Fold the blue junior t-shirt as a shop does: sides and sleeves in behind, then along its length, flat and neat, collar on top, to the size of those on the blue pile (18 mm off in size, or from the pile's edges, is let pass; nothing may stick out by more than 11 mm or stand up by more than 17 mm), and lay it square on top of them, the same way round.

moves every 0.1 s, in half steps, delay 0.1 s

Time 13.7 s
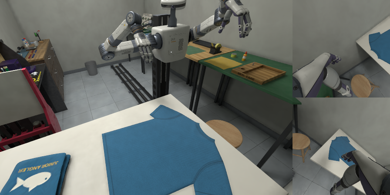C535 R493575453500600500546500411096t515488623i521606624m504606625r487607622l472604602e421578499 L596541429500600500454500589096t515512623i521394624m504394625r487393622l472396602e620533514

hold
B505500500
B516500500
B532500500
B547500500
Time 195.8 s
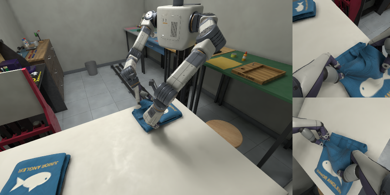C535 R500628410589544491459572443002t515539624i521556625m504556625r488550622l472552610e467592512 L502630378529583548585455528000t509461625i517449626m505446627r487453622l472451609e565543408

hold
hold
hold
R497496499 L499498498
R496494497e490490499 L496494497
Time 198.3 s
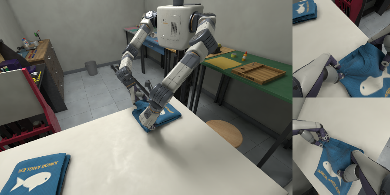C535 R494627407589544491459571443002t515539624i521556626m505556625r488550622l472552610e462583509 L497629375529583547585455528000t509461625i517449626m505446627r487453622l472451609e558547410

R503496505t500493500i500505499m499505500r500511500l500510500
R503496505t500489501i500509499m499509500r500508499l500510500
R503496505t499489501m500506501r500507500
R495498507t500488500i500511500m500510500r500511500l501511500
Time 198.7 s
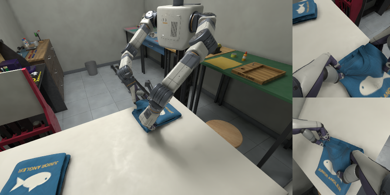C535 R495626408589544491459571443012t515534624i521561625m504561625r488560622l472562610e460583510 L497629375529583547585455528000t509461625i517449626m505446627r487453622l472451609e558547410

R488498511t500492500i500507500l501509500
R481500515
R476498518t500499500
R472498520
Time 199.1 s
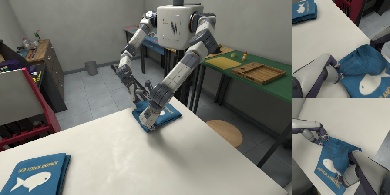C535 R493625410589544491459571443033t515523624i521571625m504571625r488571622l473572610e458584512 L497629375529583547585455528000t509461625i517449626m505446627r487453622l472451609e558547410

R470496524
R469496526
R465496528
R465494528
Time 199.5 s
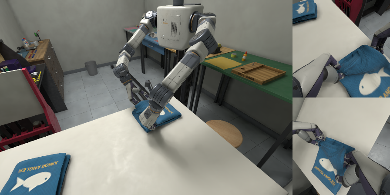C535 R488625414589544491459571443034t515523624i521571625m504571625r488571622l473573610e454585516 L497629375529583547585455528000t509461625i517449626m505446627r487453622l472451609e558547410

R465492528
R469490526
R471488525
R474488524
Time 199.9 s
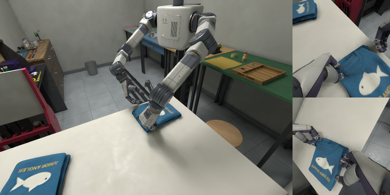C535 R481623419589544491459571443034t515523624i521571625m504571625r488571622l473573610e450585522 L497629375529583547585455528000t509461625i517449626m505446627r487453622l472451609e558547410

R476488523
R483488519e480492518
R485490515
R491492509
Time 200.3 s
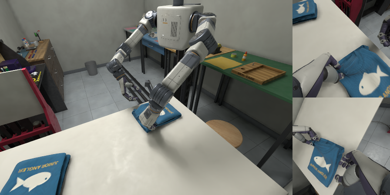C535 R477621423589544491459572443034t515523624i521571625m504571625r488571622l473573610e446585526 L497629375529583547585455528000t509461625i517449626m505446627r487453622l472451609e558547410

hold
hold
hold
hold
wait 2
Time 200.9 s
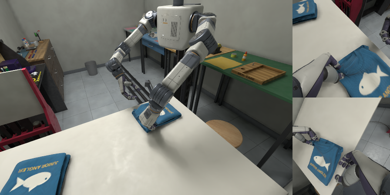C535 R476620425589544491459571443034t515523624i521571625m504571625r488571622l473573610e445584527 L497629375529583547585455528000t509461625i517449626m505446627r487453622l472451609e558547410

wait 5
L504498500t508475490
L508496502t507482494i503511496m500507497r500498500l500497501
Lt506497498i504498499m499498498r500490500l499491501
L505498502t506501499i502496499r500493499l500493500
L503500501t505511499i501484500m500489498r500485500l500487500
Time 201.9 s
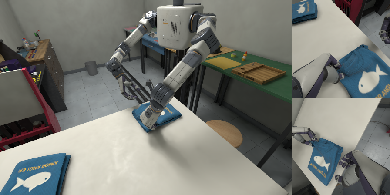C535 R476620425589544491459571443034t515523624i521571625m504571625r488571622l473573610e445584527 L499629375529583547585455528000t511461624i521448626m504445626r487448622l472446610e559546410

L503498501t504507500i500491499m500494499r500494500l501494500
L499498498499500503500t502511500i501488499m500491500r500490500l501492500
L494498494498500508500t500505501i500496500l501494500
L490500490495500512500t499503501i500498501m500497501
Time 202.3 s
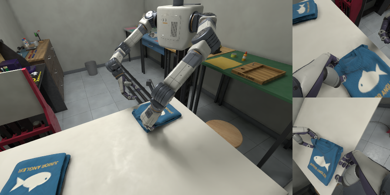C535 R476620425589544491459571443034t515523624i521571625m504571625r488571622l473573610e445584527 L499628375528584547585456528021t516471624i521435624m504436625r487437621l473436609e560545409

L489502488492500514500t499500500l500497500
L486502487491500517500
L483502486490500519500
L481502486490500519500
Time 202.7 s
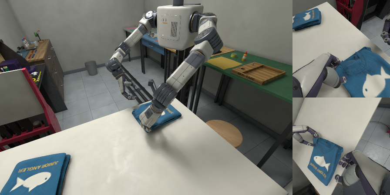C535 R476620425589544491459572443034t515523624i521571625m504571625r488571622l473573610e445584527 L496629373520588543589466530023t515472624i521434626m504434626r487434621l473432609e563545409

L481502483490500519500
L481502483490500519500
L481502483490500519500
L481500486490500519500
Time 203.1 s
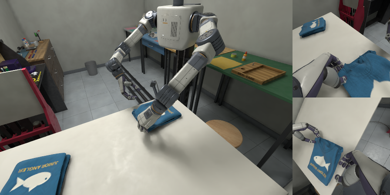C535 R476620425589544491459571443034t515523624i521571625m504571625r488571622l473573610e445584527 L492629370508593537592479532023t515472624i521434626m504434626r487434621l473432609e565547408

L482494485490500519500
L483488486492500518500
L485482485491500517500
L486480487492500514500
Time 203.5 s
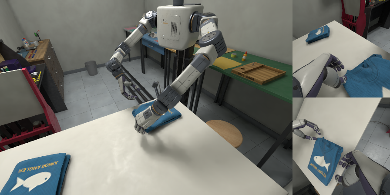C535 R476620425589544491459571443034t515523624i521571625m504571625r488571622l473573610e445584527 L488628367497595531594492532023t515472624i521434626m504434626r487434621l473432609e568548407

L489476488493500513500
L492472490
L499466489
L502460487
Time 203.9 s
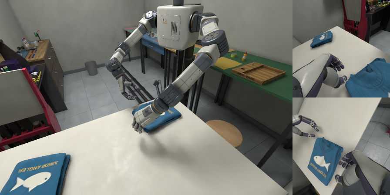C535 R476620425589544491459571443034t515523624i521571625m504571625r488571622l473573610e445584527 L486623364491596528595500532023t515472624i521434626m504434626r487434621l473432609e570548407

L503456485
L503458485
L501462486
L502476492
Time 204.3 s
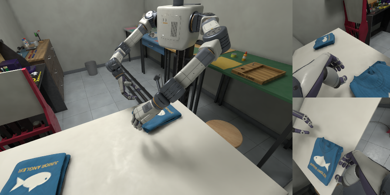C535 R476620425589544491459571443034t515523624i521571625m504571625r488571622l473573610e445584527 L486615362491596528595500533023t515472624i521434626m504434626r487434621l473432609e571544406

hold
hold
hold
R503492496501500506500t500493500i500506500m500507500r500507500l500507500 L505504509497500499500
R505484493502500512500t500488500i500512500m500512500r500512500l500512500 L511508516
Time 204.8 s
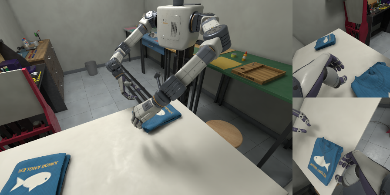C535 R476620425589544491459571443034t515523624i521571625m504571625r488571622l473573610e445584527 L487613361491596528595500533023t515472624i521434626m504434626r487434621l473432609e571543406

R508476486504498516500 L518510524496500500500
R509476483506498519500l500506499 L525512528494500501500
R511478478507498521500 L525514529492500502500
R515480473506498524500 L527518533491500500500
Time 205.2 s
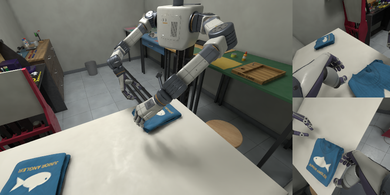C535 R477617423585552493453569445056t515512624i521583625m504583625r488583622l473584609e445580524 L489615365491596525595500533023t515472624i521434626m504434626r487434621l473432609e577540405

R516484468505498525500l500501500 L527522536493502499500
R517488465506498527500 L527524536491502500500
R518496462507498528500 L526530534491502500500
R519502460509498529500 L525534532491500500500
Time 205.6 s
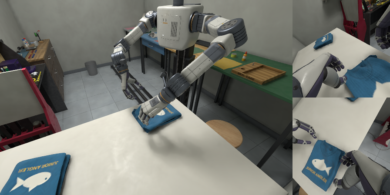C535 R479614417576565496443563447057t515511624i521583625m504583625r488583622l472586609e447574516 L494619371491598520595502532023t515472624i521434626m504434626r487434621l473432609e585537405

R521510459509498529500 L523538529491500500500
R520516462508498530500e540458444 L521540525490500499500
R519522464509498532500e543454446 L516542521491502500500
R516522468509498532500e546452447 L512542518493502499500
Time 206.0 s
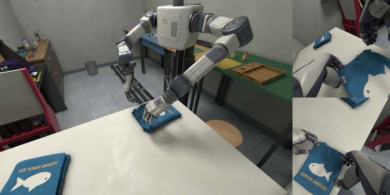C535 R482616410562578501433554449058t515511624i521583625m504583625r488583622l472586609e454568505 L499626376491599514595505532023t515472624i521434626m504434626r487434621l473432609e589536405

R516526471508498530500e552460450 L510542513493502499500
R514528472507498528500 L507540508493500499500
R511532475505498525500 L505536504493500499500
R510534481505498518500 L502530503
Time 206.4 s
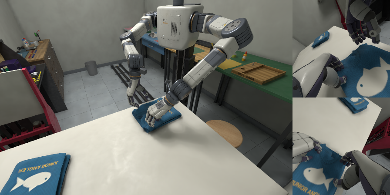C535 R484621404546589506424543451058t515511624i521583625m504583625r488583622l472586609e464560496 L501633378491599509595506530023t515472624i521434626m504434626r487434621l473432609e589538405

R507534484 L499518503496500500500
R505534488500500504500
R502532492
R502532495
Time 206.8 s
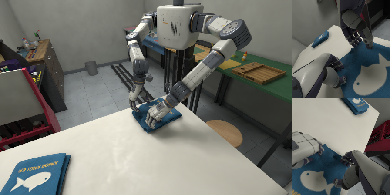C535 R486628401539592509422538451058t515511624i521583625m504583625r488583622l472586609e473561491 L501636379491599506595507530023t515472624i521434626m504434625r487434621l473432609e588539405

R502528495 Lt500500501
R501524497
R497516499
R495508503 Lt501500500
